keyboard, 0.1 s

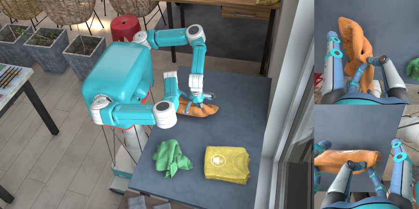R -43 1235 1120, 4 99 11, -46 -8 88, 0, tips 0 -7 121, 75 0 122, 0 5 118, -76 0 122. L 81 1236 1084, 3 99 11, 46 8 -88, 0, tips 0 7 120, 83 0 119, 0 -5 119, -75 0 122. Base. Camera 1369, -9 74 67, 99 12 0

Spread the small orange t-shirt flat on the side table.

R> a3 f10 s8 k1 L> a4 f9 s9 k1
